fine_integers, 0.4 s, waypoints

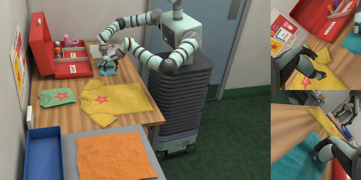R 534 -95 792, 0 0 -100, 12 99 1, 2, tips 14 35 102, 18 48 104, 3 50 104. L 567 119 892, 0 0 -100, -96 26 0, 54, tips 12 -6 104, 18 -73 106, 3 -73 105. Base. Camera 985 1469 1671, -34 -77 -55, -93 36 7
53440,-9466,79227,1903,31330,77,176,1358,3466,10226,1764,4781,10409,340,5023,10430,56746,11929,89225,-19049,24955,-37,5391,1238,-611,10442,1778,-7253,10552,349,-7270,10549,0,0,0

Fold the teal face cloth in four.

53463,-9548,79763,1914,31344,51,17,1392,4122,10018,1674,4167,10217,331,4666,10320,56769,11913,89213,-19050,24957,-34,5436,1250,-635,10438,1773,-7275,10551,353,-7292,10551,1,-3,1
